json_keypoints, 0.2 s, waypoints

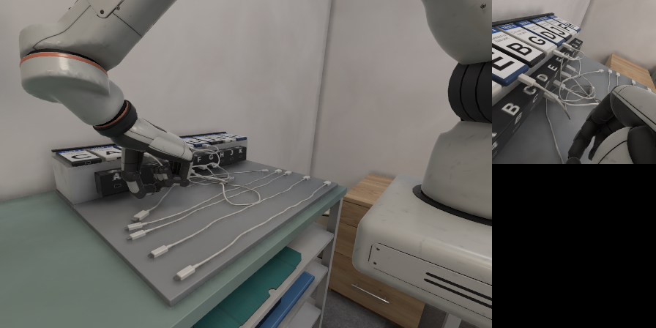R 579 240 43, 22 -7 -97, 1 -100 8, 0, tips 24 56 155, 27 73 156, 9 62 102, -14 57 91, -30 56 82. Base. Camera 123 486 254, 62 -74 -27, -76 -65 5
{"arm": {"points": [552.6, 248.5, 160.0, 578.7, 250.0, 42.5, 578.9, 230.1, 44.0], "thumb": [24.1, 55.5, 154.7], "index": [26.7, 73.4, 156.3], "middle": [9.5, 61.9, 101.6], "ring": [-13.9, 57.4, 90.5], "little": [-30.5, 56.3, 81.7]}, "base": [0.0, 0.0, 0.000]}

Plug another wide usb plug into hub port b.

{"arm": {"points": [552.8, 247.6, 160.1, 577.4, 250.6, 42.3, 579.3, 230.7, 43.9], "thumb": [24.2, 49.4, 154.1], "index": [25.2, 83.1, 156.3], "middle": [8.4, 61.9, 104.2], "ring": [-13.9, 57.4, 93.1], "little": [-29.5, 55.3, 82.9]}, "base": [0.0, 0.1, 0.000]}
